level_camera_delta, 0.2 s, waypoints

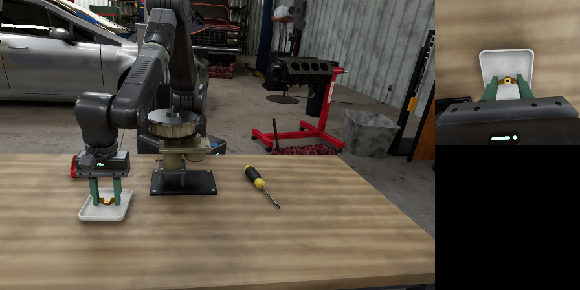R -240 419 615, 0 100 1, -99 0 -11, 39. Base. Camera 439, 3 39 92, 100 -7 0

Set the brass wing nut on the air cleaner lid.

R502462502500500500490 B500500500
